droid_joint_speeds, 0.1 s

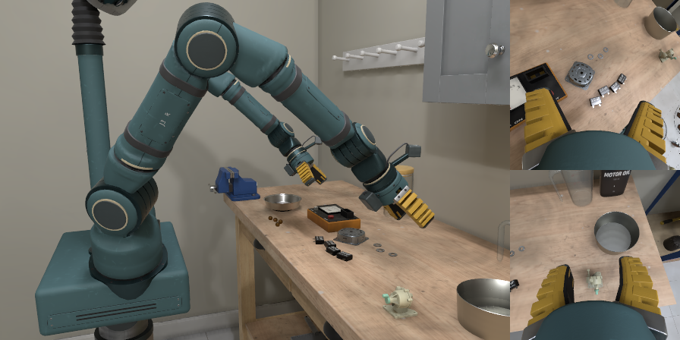R joints 25 21 16 110 99 -17 53, 618 -333 212, 64 -9 -76, -3 -100 9, 61. L joints 5 32 -3 101 43 29 95, 633 162 177, 42 -54 -73, -66 -74 17, 87. Torso joints 148. Camera 89 -1055 473, 27 95 -19, 96 -28 -3

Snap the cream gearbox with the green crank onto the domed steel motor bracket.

[0.46, 0.36, 0.44, -0.36, 1.23, -0.56, -1.16, 0.32, -0.33, 0.50, -0.28, -0.57, -0.38, 0.12, 0.29, 0.00, 0.000]
